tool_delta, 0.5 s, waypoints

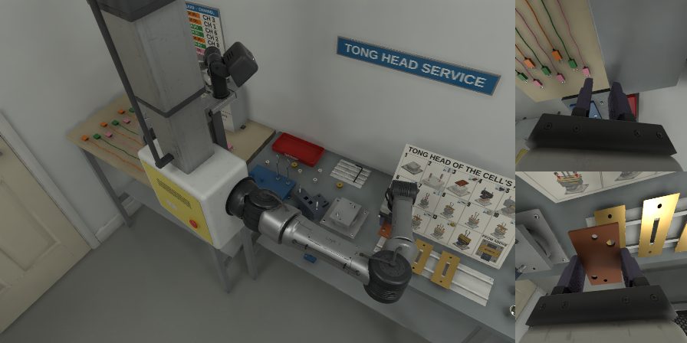R 372 1109 722, 0 100 0, 82 0 -58, 57. L -252 980 1368, 0 100 0, 87 0 49, 28. Base. Camera 1215, -6 74 67, 100 8 0

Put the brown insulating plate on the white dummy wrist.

R505370501501500500490 L500500500 B500500500
